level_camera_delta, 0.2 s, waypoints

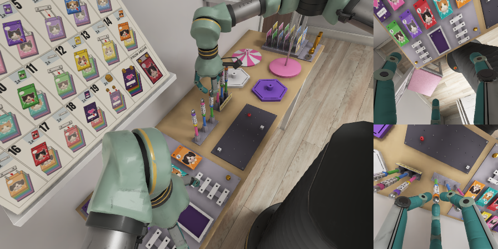R 16 511 545, 0 100 0, -69 0 -73, 19, tips 0 -18 146, 15 9 147, -15 9 146. L -91 442 109, 0 100 0, 60 0 80, 142, tips 0 82 147, 71 -41 147, -71 -41 147. Camera 699, -11 79 61, 99 14 0

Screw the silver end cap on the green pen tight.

R500500500500483500501t500500500i500500500m500500500 L500500500
